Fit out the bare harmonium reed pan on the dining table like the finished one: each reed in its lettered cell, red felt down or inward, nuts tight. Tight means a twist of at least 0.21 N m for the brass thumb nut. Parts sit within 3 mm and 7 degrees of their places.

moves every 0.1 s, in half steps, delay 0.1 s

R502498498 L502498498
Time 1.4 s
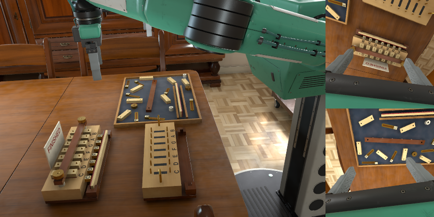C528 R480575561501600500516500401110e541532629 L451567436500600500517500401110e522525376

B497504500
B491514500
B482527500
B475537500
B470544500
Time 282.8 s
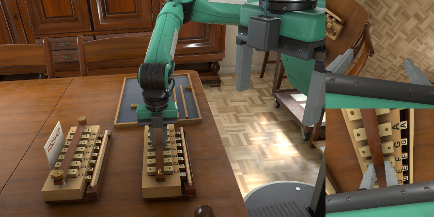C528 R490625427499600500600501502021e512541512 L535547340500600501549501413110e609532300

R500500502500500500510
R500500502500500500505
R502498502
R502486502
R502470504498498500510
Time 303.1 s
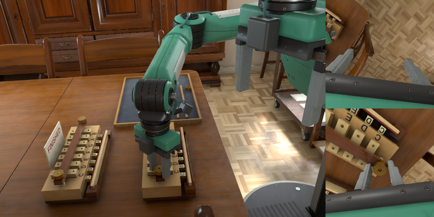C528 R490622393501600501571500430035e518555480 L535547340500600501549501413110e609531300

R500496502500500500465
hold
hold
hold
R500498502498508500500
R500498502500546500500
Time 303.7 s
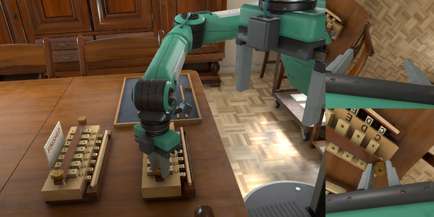C528 R490622393501600501571500430026e518555480 L535547340500600501549501413110e609531300

R500498502500586502500
R500498502500604502500
R500498502500608502500
R500498504502608502500
R500498504502608500500
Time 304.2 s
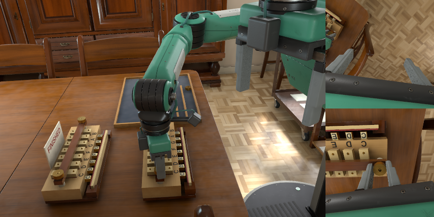C528 R491622393501600501507501400026e518554480 L535547340500600501549501413110e609531300

R500498504502608500500
R500498504502608500500
R500498504502610500500
R502498506502610500500
R502498506502608500500
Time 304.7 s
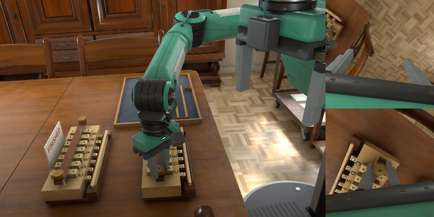C528 R490622392501600500419501441026e518553480 L535547340500600501549501413110e609531300

R502496506502608500500
R502496506502608500500
R504496506504608500500
R504496506504608500500e506490488
R504496506502608500500
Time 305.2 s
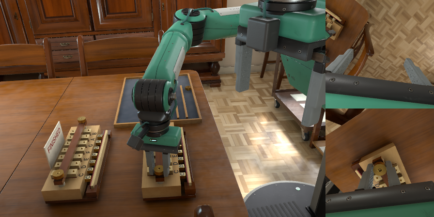C528 R490622392500600500407500537026e518551480 L535548340500600501549501413110e609531300

R504496506502608500500
R506496506502608500500
R506496506502608500500
R506496504502608500500
R506496504502608500500
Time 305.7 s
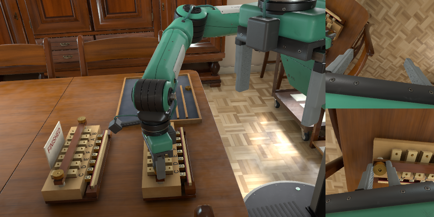C528 R490622393500600500491500600026e519548480 L535548340500600501549501413110e609531300

R506496504502608500500e506488486
R506496504502608498500
R506496502502608498500
R504496502502608498500
R504496502502600500500
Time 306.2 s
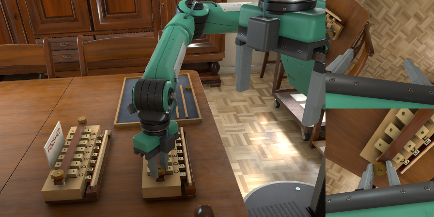C528 R490622393500600500573499568026e520545479 L535548340500600501549501413110e609532300

R504496502502562500500
hold
R504496502500504498500
hold
R504496502500500500510
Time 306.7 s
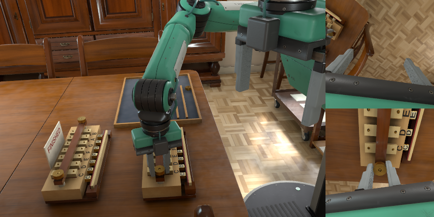C528 R490622393501600501596499526026e520544478 L535548340500600501549501413110e609532300

R504496502500500500508
hold
hold
R500500502500492498500
R502500502500454500500
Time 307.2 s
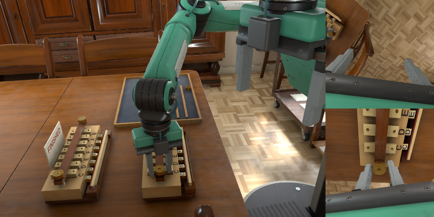C528 R490622393501600501596499527034e520544477 L535547340500600501549501413110e609532300

R502498502498416500500
R502496504498398500500
R502496502498394500500
R502498502500392500500
R502498502500394500500
